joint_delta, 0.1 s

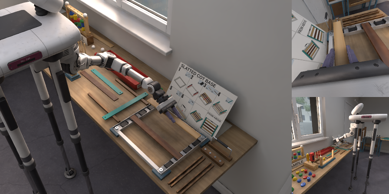R joints -23 62 101 103 109 27 13, 612 -454 91, 0 -87 -50, -100 0 0, 37. Torso joints 657. Base. Camera -273 -1180 1310, 49 55 -68, 75 -66 0

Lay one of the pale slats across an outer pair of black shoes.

R501488506502568503481490 B500500500
